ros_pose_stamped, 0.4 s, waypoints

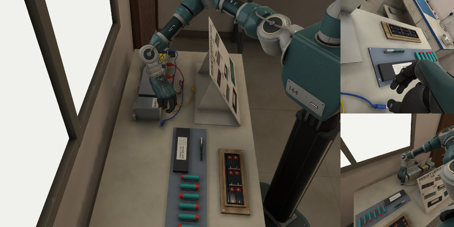R 311 -404 97, 6 2 -100, -9 100 1, 17, tips 15 31 125, 24 63 125, 6 63 125, -10 40 66, -22 39 60. Base. Camera 826 385 1012, -39 -58 -71, -83 55 1
pose: {position: {x: 0.3109, y: -0.4042, z: 0.0970}, orientation: {x: -0.044, y: 0.999, z: 0.008, w: 0.028}}
gripper: {position: 0.0174}
thumb: {thumb_x: 0.0153, thumb_y: 0.0307, thumb_z: 0.1245}
index: {index_x: 0.0235, index_y: 0.0631, index_z: 0.1253}
middle: {middle_x: 0.0060, middle_y: 0.0630, middle_z: 0.1253}
ring: {ring_x: -0.0097, ring_y: 0.0401, ring_z: 0.0664}
little: {little_x: -0.0216, little_y: 0.0390, little_z: 0.0595}
base: {forward: 0.0000, left: 0.0000, turn_left: 0.000}

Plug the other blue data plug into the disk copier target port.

pose: {position: {x: 0.3276, y: -0.3973, z: 0.0808}, orientation: {x: -0.276, y: 0.960, z: -0.013, w: -0.048}}
gripper: {position: 0.0176}
thumb: {thumb_x: 0.0154, thumb_y: 0.0305, thumb_z: 0.1246}
index: {index_x: 0.0235, index_y: 0.0632, index_z: 0.1259}
middle: {middle_x: 0.0060, middle_y: 0.0631, middle_z: 0.1254}
ring: {ring_x: -0.0098, ring_y: 0.0404, ring_z: 0.0663}
little: {little_x: -0.0214, little_y: 0.0390, little_z: 0.0596}
base: {forward: -0.0001, left: 0.0001, turn_left: -0.001}
